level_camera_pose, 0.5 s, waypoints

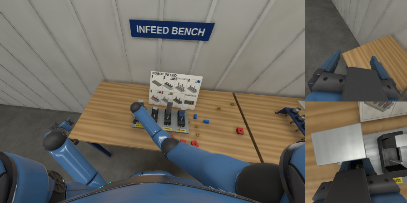R -92 788 490, 5 90 42, 99 0 -12, 38. L -517 586 274, -56 60 57, 68 -5 73, 94. Base. Camera 851, 0 80 61, 100 0 0
R477697372505590542599500488038 L371647319444560557568495573094 B500500500

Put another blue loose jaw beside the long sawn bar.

R477697373505590542599500488049 L371646319
